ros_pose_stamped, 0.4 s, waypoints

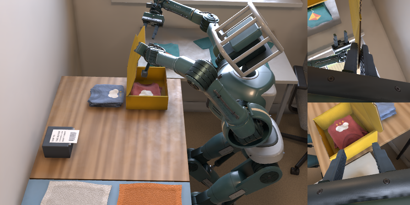R 419 -520 216, 29 76 -58, 94 -35 0, 50. L 446 -205 323, 29 -86 -43, 81 -2 58, 7. Base. Camera 432 1168 1220, -3 -75 -66, -100 1 3
right_pose: {position: {x: 0.4188, y: -0.5197, z: 0.2158}, orientation: {x: -0.731, y: -0.504, z: -0.377, w: 0.263}}
right_gripper: {position: 0.0503}
left_pose: {position: {x: 0.4457, y: -0.2053, z: 0.3234}, orientation: {x: 0.700, y: 0.475, z: -0.144, w: 0.514}}
left_gripper: {position: 0.0075}
base: {forward: 0.0000, left: 0.0000, turn_left: 0.000}

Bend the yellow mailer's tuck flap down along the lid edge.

right_pose: {position: {x: 0.4001, y: -0.4958, z: 0.1956}, orientation: {x: -0.726, y: -0.544, z: -0.339, w: 0.251}}
right_gripper: {position: 0.0384}
left_pose: {position: {x: 0.4454, y: -0.2054, z: 0.3233}, orientation: {x: 0.699, y: 0.475, z: -0.143, w: 0.515}}
left_gripper: {position: 0.0081}
base: {forward: -0.0002, left: 0.0000, turn_left: 0.000}
